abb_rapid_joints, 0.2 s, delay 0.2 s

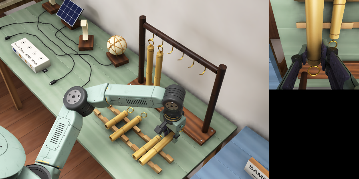R joints -19 111 74 87 74 104 120, 704 -243 105, 8 -1 -100, 21 98 1, 26. Torso joints 425. Camera 35 -533 1141, 56 39 -73, 58 -82 0
MoveAbsJ [-19.4,110.7,74.3,86.8,74.0,103.7,120.3], vmax, fine, tool0;
g_MoveTo 25.9;
Set_torso [425.1];

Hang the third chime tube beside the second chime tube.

MoveAbsJ [-26.3,117.3,67.3,92.4,80.9,99.9,119.7], vmax, fine, tool0;
g_MoveTo 20.1;
